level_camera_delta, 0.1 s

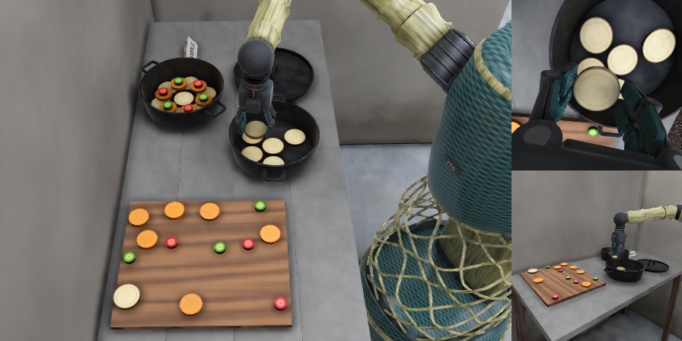R 0 1057 1017, 0 100 -1, 99 0 -17, 61. Base. Camera 1993, 0 78 63, 100 0 0

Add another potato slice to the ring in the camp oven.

R522500540501494499499 B500500500
